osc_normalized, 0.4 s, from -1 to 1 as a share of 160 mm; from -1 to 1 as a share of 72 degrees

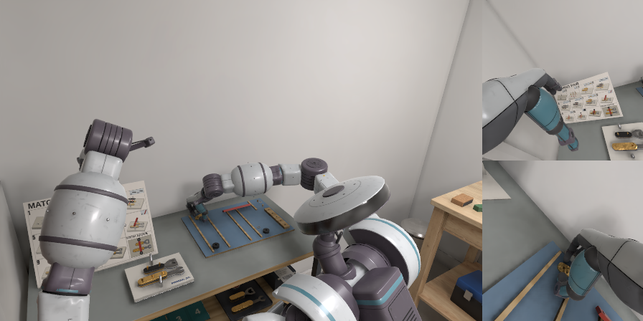R 890 -99 10, 0 -13 -99, 100 0 0, 17, tips 24 32 134, 26 85 135, 9 54 93. L 659 397 450, 24 -8 -97, -97 -4 -24, 119, tips 22 14 152, 30 -130 154, 6 -130 154. Base. Camera -164 690 884, 64 -65 -40, -70 -71 3

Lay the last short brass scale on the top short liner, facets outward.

[0.000, 0.000, 0.000, 0.000, 0.000, 0.000, 0.84, -0.001, 0.034, -0.001, 0.000, -0.032, 0.003, 0.000, 0.000, 0.000, 0.000, 0.000, 0.000, 0.000, 0.000, 0.000, -1.00, 0.000, 0.000, 0.000, 0.000, 0.000, 0.000, 0.000, 0.000, 0.000, 0.000, 0.000, 0.000]
